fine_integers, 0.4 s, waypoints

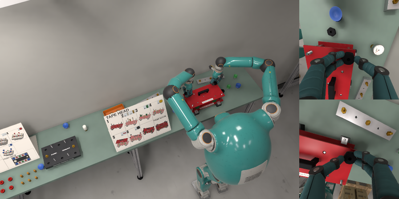R 494 -151 979, 0 0 -100, 33 -95 0, 22, tips 0 -20 144, 12 19 146, -12 20 146. L 494 92 979, 1 1 -100, 100 6 1, 22, tips 0 20 145, 12 -19 146, -12 -20 146. Base. Camera -490 720 2639, 52 -18 -83, -38 -93 -4
49430,-15086,97852,-30964,-5198,-52,2229,0,-1992,14430,1151,1917,14594,-1152,1977,14617,49416,9210,97894,-21531,-22873,-257,2240,0,2022,14475,1152,-1892,14577,-1152,-1963,14598,0,0,0

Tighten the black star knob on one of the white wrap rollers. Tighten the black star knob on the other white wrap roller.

49583,-15100,97849,-29966,9338,37,778,0,-299,13724,1151,668,14165,-1152,574,14179,49371,8935,97898,-29507,-10678,-315,740,0,244,13774,1152,-693,14163,-1152,-585,14169,-1,19,0
